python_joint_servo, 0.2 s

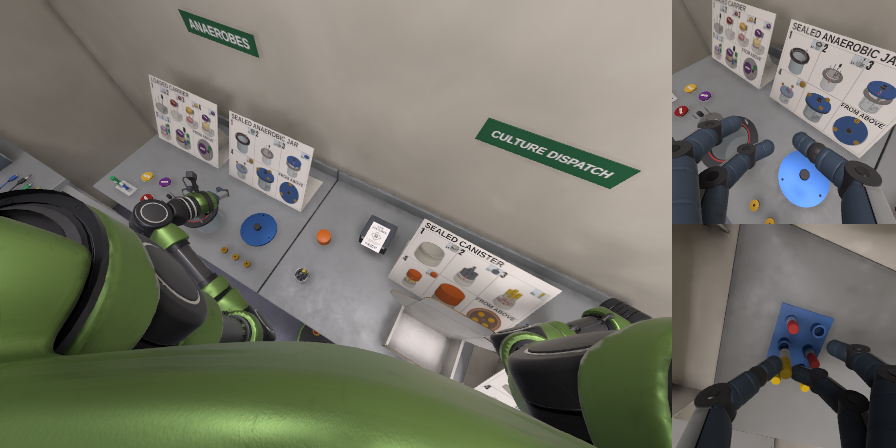R joints 66 22 61 -37 -98 -69, 219 -689 907, 0 0 -100, 100 4 0, 24, tips 0 -10 145, 12 49 146, -12 13 145. L joints 53 -7 124 57 -97 51, 454 471 1149, 72 30 -62, 31 -95 -10, 33, tips 0 17 145, 12 -49 146, -12 -16 147. Torso joints 803. Base. Camera 94 10 1789, 44 8 -89, 18 -98 0
right.servo_j([1.151, 0.378, 1.069, -0.643, -1.712, -1.197])
right.gripper.move(0.024)
right.move_thumb(0.000, -0.010, 0.145)
right.move_index(0.012, 0.049, 0.146)
right.move_middle(-0.012, 0.013, 0.145)
left.servo_j([0.925, -0.115, 2.171, 0.989, -1.691, 0.896])
left.gripper.move(0.033)
left.move_thumb(0.000, 0.017, 0.145)
left.move_index(0.012, -0.049, 0.146)
left.move_middle(-0.012, -0.016, 0.147)
torso.move(0.803)
base.move(0.000, 0.000, 0.000)

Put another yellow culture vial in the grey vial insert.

right.servo_j([1.150, 0.365, 1.151, -0.650, -1.768, -1.239])
right.gripper.move(0.009)
right.move_thumb(0.000, -0.007, 0.143)
right.move_index(0.012, 0.050, 0.147)
right.move_middle(-0.012, 0.008, 0.143)
left.move_index(0.012, -0.050, 0.147)
left.move_middle(-0.012, -0.016, 0.146)
